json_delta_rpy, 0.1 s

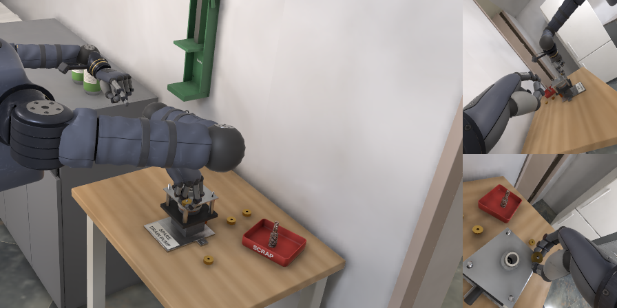R 453 -173 131, 0 1 -100, 16 -99 -1, 17, tips 14 31 124, 23 64 125, 6 63 125, -10 43 56, -22 42 51. L 501 222 201, 3 -64 -77, -3 77 -64, 0, tips 32 -78 95, 29 -109 121, 6 -40 64, -10 -38 59, -22 -37 55. Camera -303 -1082 958, 61 62 -50, 76 -64 12

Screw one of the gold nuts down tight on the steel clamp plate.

{"right": {"rotation": {"roll": 0.0, "pitch": 0.0, "yaw": 4.0}, "grip": 0.03, "thumb": {"thumb_x": -2.9, "thumb_y": -8.9, "thumb_z": 3.0}, "index": {"index_x": 1.0, "index_y": 4.0, "index_z": 1.0}, "middle": {"middle_x": 0.0, "middle_y": 5.0, "middle_z": 2.0}}}
